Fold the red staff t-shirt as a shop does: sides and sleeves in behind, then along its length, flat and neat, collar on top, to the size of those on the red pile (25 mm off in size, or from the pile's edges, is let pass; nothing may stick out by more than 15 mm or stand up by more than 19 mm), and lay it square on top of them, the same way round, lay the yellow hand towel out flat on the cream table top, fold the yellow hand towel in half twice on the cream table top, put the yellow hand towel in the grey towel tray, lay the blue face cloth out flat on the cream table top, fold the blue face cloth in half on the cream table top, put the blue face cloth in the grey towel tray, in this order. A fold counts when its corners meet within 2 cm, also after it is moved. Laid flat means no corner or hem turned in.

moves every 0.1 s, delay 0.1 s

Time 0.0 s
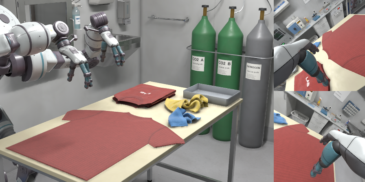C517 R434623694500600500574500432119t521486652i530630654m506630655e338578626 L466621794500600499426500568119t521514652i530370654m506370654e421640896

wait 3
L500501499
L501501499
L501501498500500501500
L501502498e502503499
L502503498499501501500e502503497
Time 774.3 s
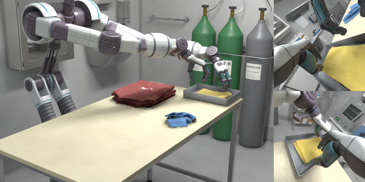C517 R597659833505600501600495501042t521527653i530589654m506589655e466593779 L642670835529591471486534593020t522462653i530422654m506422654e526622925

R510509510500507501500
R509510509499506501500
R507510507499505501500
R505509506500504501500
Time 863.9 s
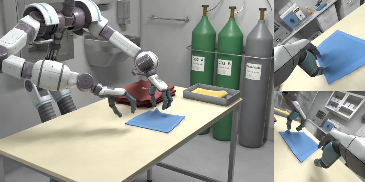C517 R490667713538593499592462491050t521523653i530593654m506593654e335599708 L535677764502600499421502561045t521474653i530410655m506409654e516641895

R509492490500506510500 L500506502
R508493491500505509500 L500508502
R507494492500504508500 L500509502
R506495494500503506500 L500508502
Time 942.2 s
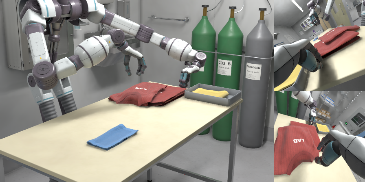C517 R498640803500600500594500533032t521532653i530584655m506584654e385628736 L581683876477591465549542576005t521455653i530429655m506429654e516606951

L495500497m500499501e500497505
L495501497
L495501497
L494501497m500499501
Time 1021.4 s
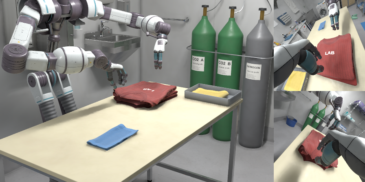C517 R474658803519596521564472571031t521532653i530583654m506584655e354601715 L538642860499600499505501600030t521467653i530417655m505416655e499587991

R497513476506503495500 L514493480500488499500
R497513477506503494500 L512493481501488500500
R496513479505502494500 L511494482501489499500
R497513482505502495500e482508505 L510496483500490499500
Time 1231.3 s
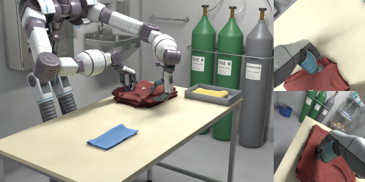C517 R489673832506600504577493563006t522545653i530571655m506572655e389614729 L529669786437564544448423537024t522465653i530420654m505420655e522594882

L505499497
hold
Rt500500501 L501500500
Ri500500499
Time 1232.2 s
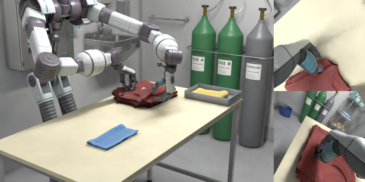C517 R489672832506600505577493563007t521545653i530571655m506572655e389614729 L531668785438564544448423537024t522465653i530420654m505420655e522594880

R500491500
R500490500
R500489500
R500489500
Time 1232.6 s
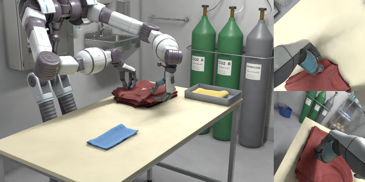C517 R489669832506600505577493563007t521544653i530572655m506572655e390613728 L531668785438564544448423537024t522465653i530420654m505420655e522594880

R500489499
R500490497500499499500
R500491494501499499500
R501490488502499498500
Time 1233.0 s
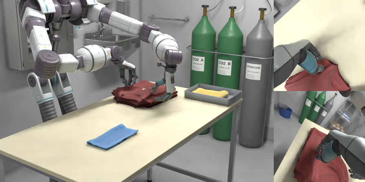C517 R489664832507600505577492564007t521544653i530572655m506572655e390610727 L531668785438564544448423537024t522465653i530420654m505420655e522594880

R501489482503498496500e485487488
R501489477504498495500
R502489474505498495500
R503489471506497495500
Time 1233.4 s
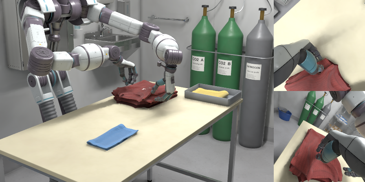C517 R490659824512599510575484565007t521544653i530572655m506572655e384606722 L531668785438564544448423537024t522465653i530420654m505420655e522594880

R503490469506497494500
R504492468506497494500
R505492468506497494500
R506493467506497494500
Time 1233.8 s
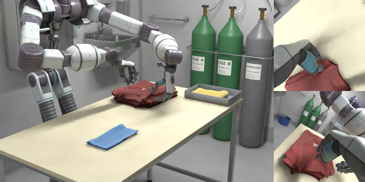C517 R492655811520596519569472566007t521544653i530572655m506572655e373600717 L531668785438564544448423537024t522465653i530420654m505420655e522594880

R506495468506497494500
R507497471506497494500
R508499474506497495500
R510501474506497495500
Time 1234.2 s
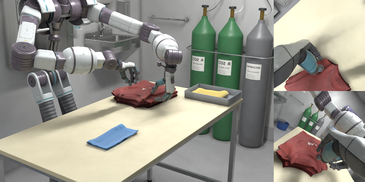C517 R495652798528592529563460566007t521544653i530572655m506572655e365598715 L531668785438564544448423537024t522465653i530420654m505420655e522594880

R511504475506497495500
R513507474506498495500
R516509472506498494500e502523512
R517511471506497494500
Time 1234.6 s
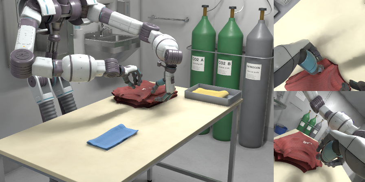C517 R500654787533586538558449564007t521544653i530572655m506572655e362608719 L531668785438564544448423537024t522465653i530420654m505420655e522594881

R518512471506497494500
R519515472506497495500
R519515472506497495500
R519514472506498495500e522516514
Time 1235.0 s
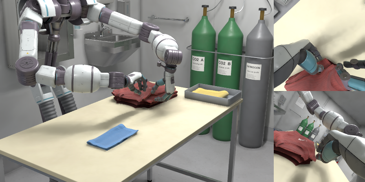C517 R509659774538579548549439561007t521544653i530572655m506572655e366619726 L531668785438564544448423537024t522465653i530420654m505420655e522594880

R518514474506498496500
R517513476505498496500
R515513479504498496500
R513511483503498497500
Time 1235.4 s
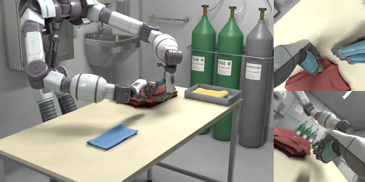C517 R516665763542571557543430557007t521544653i530572655m506572655e377626732 L531668785438564544448423537024t522465653i530420654m505420655e522594880

R511508487503499498500
R508505490
R504505494500500499500
R502502497
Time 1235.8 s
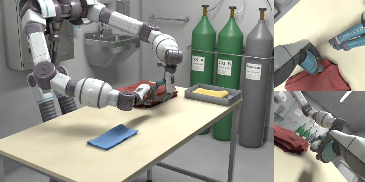C517 R520668758543567560539426555007t521544653i530572655m506572655e386628737 L531668785438564544448423537024t522465653i530420654m505420655e522594880

R501501500500500500500
hold
R500500500
Lt500502500i500498500m500498500
L500499501t500505500i500495500m500495500
L500498503500500499500t500508500i500492500m500492500
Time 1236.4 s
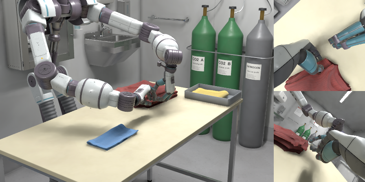C517 R521668758543567560539426555007t521544653i530572655m506572655e387628737 L531668785438564544448423537025t522465653i530419654m505419655e522594880

L501496506499500499500t500510500i500490500m500490500
L501495508499500498500t500511500i500489500m500489500
L500494510499500498500t500510500i500490500m500490500
L500494511498501498500
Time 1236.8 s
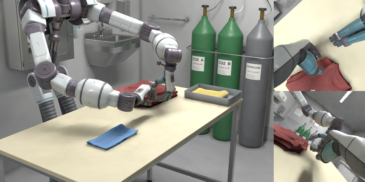C517 R521668758543567560539426555007t521544653i530572655m506572655e387628737 L531667787439566544446425538048t521476653i530408655m505408655e523593884

L500494512498500498500
L499495511498500498500
L499496510499500498500
L498497510499500498500
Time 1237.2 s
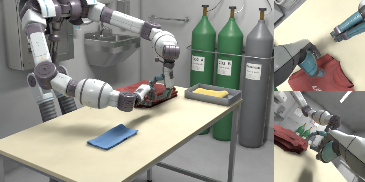C517 R521668758543567560539426555007t521544653i530572655m506572655e387628737 L531665792442569542444428541060t521482653i530402654m505401655e525592892

L497499509498500498500
L496500509498500498500e503497514
L495501510499500498500
L494501510499500498500
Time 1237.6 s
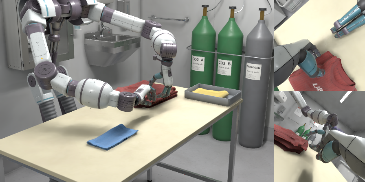C517 R521668758543567560539426555007t521544653i530572655m506572655e387628737 L530664796444572540441431542060t521482653i530402654m505401655e526591898

L493503510498500498500
L493502510498500498500
L494502509
L495502508499500499500
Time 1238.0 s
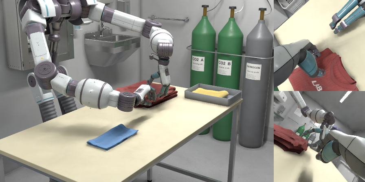C517 R521668758543567560539426555007t521544653i530572655m506572655e387628737 L527665800447575539439434544060t521482653i530402654m505401655e527592905

R500500500 L496502505499500499500
L498501503
hold
hold
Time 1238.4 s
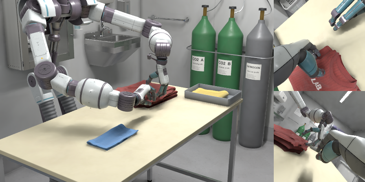C517 R521668758543567560539426555007t521544653i530572655m506572655e387628737 L526666803448577538438436545060t521482653i530402654m505401655e527592908

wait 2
L499500500
hold
L499501501
L500502501
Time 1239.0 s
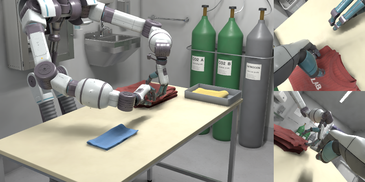C517 R521668758543567560539426555007t521544653i530572655m506572655e387628737 L525666803448576538438436545060t521482653i530402654m505401655e527592908

L500502500
L500502499
L500502500
L500502500
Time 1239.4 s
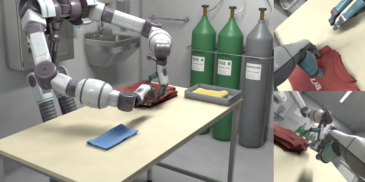C517 R521668758543567560539426555007t521544653i530572655m506572655e387628737 L525667803448576538438435545060t521482653i530402654m505401655e527593908

L500502500
L500502500
L500503500
L500503500
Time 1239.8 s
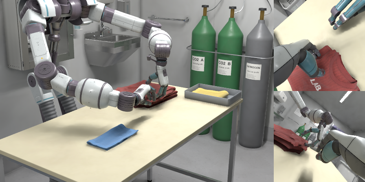C517 R521668758543567560539426555007t521544653i530572655m506572655e387628737 L525668803448576538438435545060t521482653i530402654m505401655e527593908

L500502500
L500502500
L500502500
L500502500
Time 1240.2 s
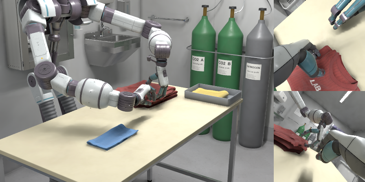C517 R521668758543567560539426555007t521544653i530572655m506572655e387628737 L525668803448576538438436545060t521482653i530402654m505401655e527593908

L500502500
L500502500
L500500500
Lm501500500
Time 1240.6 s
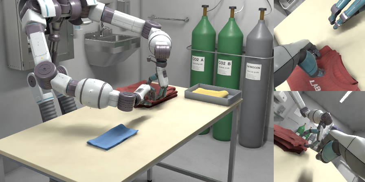C517 R521668758543567560539426555007t521544653i530572655m506572655e387628737 L525669803448576538438436545060t521482653i530402654m505402655e527594908

hold
hold
Li499500500
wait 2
L500500501
L499500502i500499501m499499500
L497500502
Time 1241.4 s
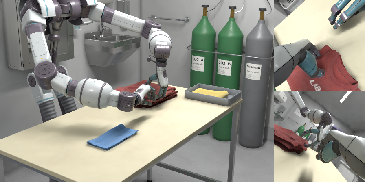C517 R521668758543567560539426555007t521544653i530572655m506572655e387628737 L525669803448576538438436545060t521483653i529402654m506402655e527594908

L496500502i501499500
L496501503
L496501503500500500500
L496501503
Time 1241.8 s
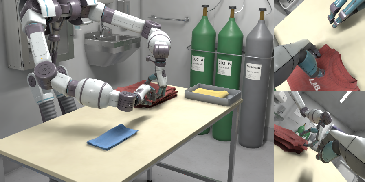C517 R521668758543567560539426555007t521544653i530572655m506572655e387628737 L524669804448577538438436545061t521483653i530401655m505401654e527594909

L496501503
L497501502i500501500m501501500
L497500502500500500500
hold
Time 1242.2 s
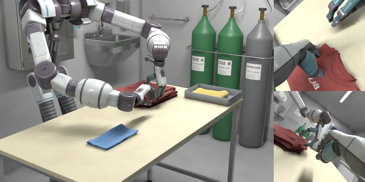C517 R521668758543567560539426555007t521544653i530572655m506572655e387628737 L523669805448577537438436545060t521483653i530402655m506401654e526594911

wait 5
Lm499500500
Li499500500
hold
hold
L500501501
L499501502500500501500
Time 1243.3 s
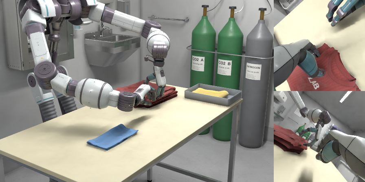C517 R521668758543567560539426555007t521544653i530572655m506572655e387628737 L522669805448577537438436545060t521483653i529402655m505402654e527594911

L497501502
L497500502i501499500m501500500
L496500503
L496501503
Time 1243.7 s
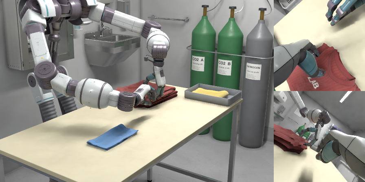C517 R521668758543567560539426555007t521544653i530572655m506572655e387628737 L521669806448577537438436545060t521483653i529402655m505402654e526594912

L495501503
L496501503
L496501502
L497500502
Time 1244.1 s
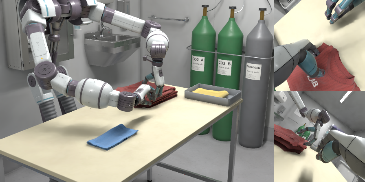C517 R521668758543567560539426555007t521544653i530572655m506572655e387628737 L520669807448577537438436545060t521483653i530401655m506402654e526595913

hold
Li500501500m499500500
L499501500
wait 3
Li499500500
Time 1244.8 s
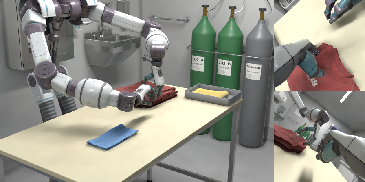C517 R521668758543567560539426555007t521544653i530572655m506572655e387628737 L519669807448577537438436545060t521483653i530402655m505402654e526595914

L500500500501500501500t500497500i500502500m500502500
L501499499502500502500t500494500i500506500m500506500
L502498498503500503500t500491500i500509500m500509500
L503497498503500503500t500495500i500502500m500506500
L503497498503500503500t500496500i500503500m500501500
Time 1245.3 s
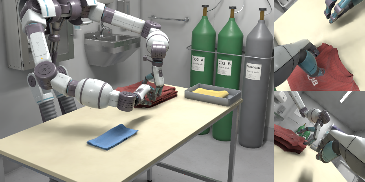C517 R521668758543567560539426555007t521544653i530572655m506572655e387628737 L519669807446575539440433544049t521477653i530408655m505407654e526595912

L504497498502499503500t500501500i500502500m500501500
L504497497502500503500t500497500i500505500m500504500
L504498497502500503500t500498500i500501500m500501500
L504500496502500503500t500491498i500505499m500502499
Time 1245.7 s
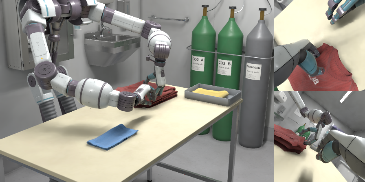C517 R521668758543567560539426555007t521544653i530572655m506572655e387628737 L521667806442570541443429541043t522474653i530411655m505411654e526594909

L505501497503500503500t500499500i500502500m500502500
L504501497503500503500t500499500m500501500
L503500497502500503500t500494499i500504499m500503499
L503500498502500503500t500500501i500499500m500501500
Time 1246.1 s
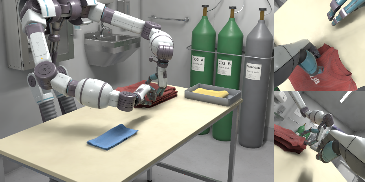C517 R521668758543567560539426555007t521544653i530572655m506572655e387628737 L522667805439566544446425538036t521470653i530414654m506413654e526595904

Lt500502501m500500501
Lt500503501i500498501
Lt500501500
hold
Lt500496500i500502500m500503500
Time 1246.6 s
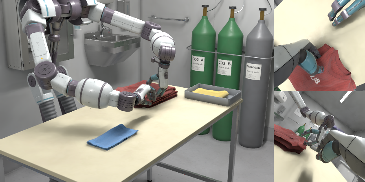C517 R521668758543567560539426555007t521544653i530572655m506572655e387628737 L523667805437564545448423537036t521470653i530414655m505413655e526595902

L502500498499500499500t500494500i500506500m500506500
L504500497m500506500
L505501497t500495500i500506500m500506500
L505502496t500495500i500506500m500506500
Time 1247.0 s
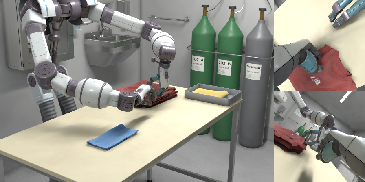C517 R521668758543567560539426555007t521544653i530572655m506572655e387628737 L524667804438564545447424537025t522465653i530420655m505419655e526595902

L504502497i500506500m500506500
L504502498t500495500i500506500m500506500
L503502498t500495500i500506500m500506500
L502503498t500495500i500506500m500506500
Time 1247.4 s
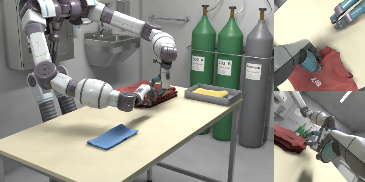C517 R521668758543567560539426555007t521544653i530572655m506572655e387628737 L526668802438564545448423537012t522459654i530427655m505426655e526595900

L501503499t500495499i500507499m500507499
L501503499t500494499i500507499m500507499
L502502499i500506500m500506500
L502502499t500497500i500506500m500506500e501497499
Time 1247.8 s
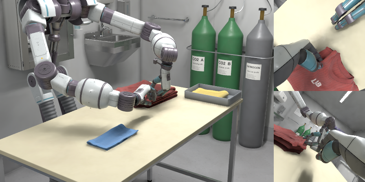C517 R521668758543567560539426555007t521544653i530572655m506572655e387628737 L527669802438564545447424537002t522456654i530433655m505433655e525595899

Lt500496499i500504499m501503499
L501501499t501488497i500508497m501505497
Lt501481494i499512495m501507496
Lt501479493i499514495
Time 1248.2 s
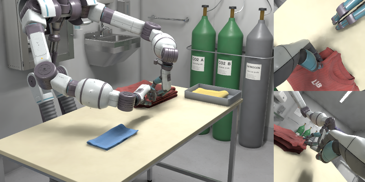C517 R521668758543567560539426555007t521544653i530572655m506572655e387628737 L527669802438564545447424537000t522456654i530435655m506436655e526595899

hold
hold
hold
Lt501479493m500507497
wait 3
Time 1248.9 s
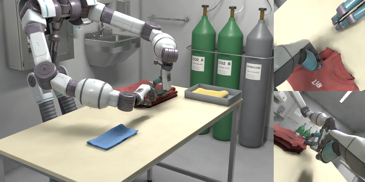C517 R521668758543567560539426555007t521544653i530572655m506572655e387628737 L527669802438564545447424537000t522456654i530436655m505438655e526595899

Lm501506497
Lt502479493
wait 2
L501501499
L502501498
L502502498
L503502497
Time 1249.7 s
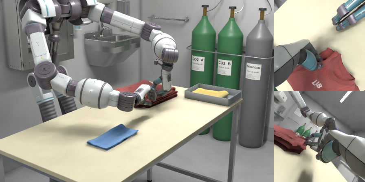C517 R521668758543567560539426555007t521544653i530572655m506572655e387628737 L528670801438564545448424537000t522456654i530436655m505438655e525595898

L503502497
L503502497
L503502497
L503502498
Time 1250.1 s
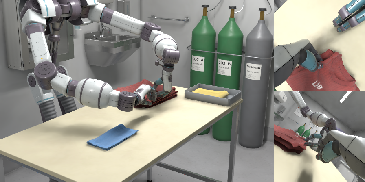C517 R521668758543567560539426555007t521544653i530572655m506572655e387628737 L529671800438564545448424537000t522456654i530436655m505438655e525595896

L503502498
hold
L501501499
hold
